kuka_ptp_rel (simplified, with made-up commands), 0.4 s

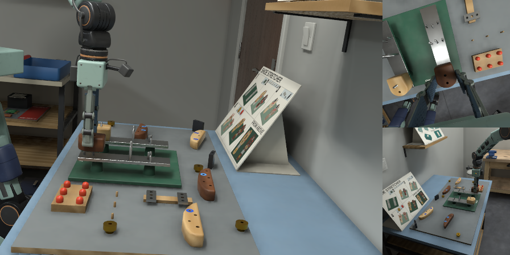R joints 19 49 -3 82 3 49 -44, 572 -207 916, 0 0 -100, 37 -93 0, 54. Torso joints 413. Base. Camera 1092 -1145 1229, -26 93 -25, 95 30 10

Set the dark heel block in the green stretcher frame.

PTP_REL {A1 0.04, A2 0.96, A3 0.06, A4 0.03, A5 0.01, A6 -0.99, A7 0.00}
GRIP(43.0)
